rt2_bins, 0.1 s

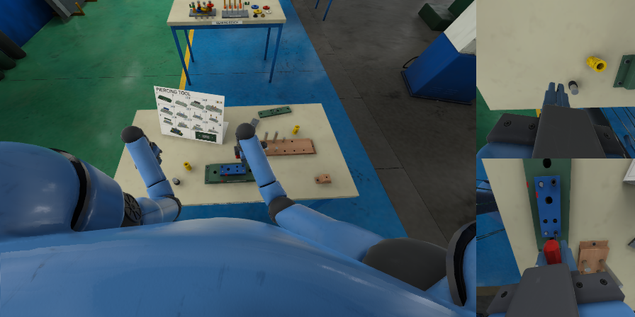R 476 45 151, 0 0 -100, 94 35 0, 21. L 395 479 145, 0 0 -100, -2 -100 0, 5. Base. Camera 94 11 875, 46 8 -88, 16 -99 0

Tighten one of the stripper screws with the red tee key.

0 128 128 128 128 128 172 232 128 128 128 128 128 128 235 128 128 128
